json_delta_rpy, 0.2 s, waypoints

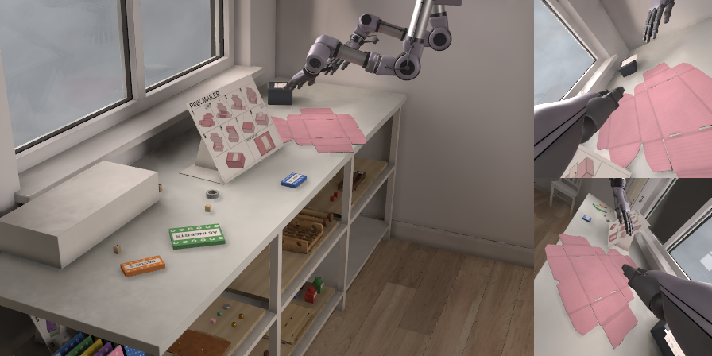R 335 -173 956, 0 0 -100, 71 70 0, 29, tips 56 104 74, 30 143 97, 5 153 102, -20 145 97, -44 120 88. L 454 225 957, 0 0 -100, -57 82 0, 30, tips 56 -103 74, 30 -143 97, 5 -153 102, -20 -144 97, -44 -120 88. Base. Camera 126 2822 1793, 17 -90 -41, -98 -18 1

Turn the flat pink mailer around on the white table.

{"right": {"position": {"x": -0.2, "y": -0.1, "z": -62.4}, "thumb": {"thumb_x": 0.9, "thumb_y": -0.9, "thumb_z": 0.3}, "index": {"index_x": 0.1, "index_y": -1.0, "index_z": 1.0}, "ring": {"ring_x": -0.1, "ring_y": -0.5, "ring_z": 0.7}, "little": {"little_x": -0.3, "little_y": 1.7, "little_z": -2.5}}, "left": {"position": {"x": 0.0, "y": 0.0, "z": -61.9}, "index": {"index_x": -0.1, "index_y": 0.5, "index_z": 1.0}, "middle": {"middle_x": 0.0, "middle_y": 0.2, "middle_z": 0.0}, "ring": {"ring_x": 0.3, "ring_y": 0.0, "ring_z": 0.7}, "little": {"little_x": -0.1, "little_y": -0.5, "little_z": -1.6}}, "base": {"forward": 0.1, "left": -0.3, "turn_left": 0.0}}
